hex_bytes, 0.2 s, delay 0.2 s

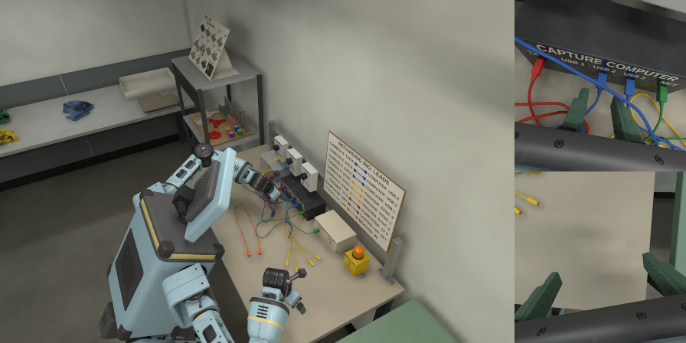R 72 1162 695, 26 94 23, 66 0 -75, 110. L 80 1229 1315, 59 75 30, 44 1 -90, 31. Base. Camera 1310, -3 63 78, 100 4 0

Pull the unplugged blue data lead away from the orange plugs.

8008008008008008000007E57C27027EA7747ED5B5800800800
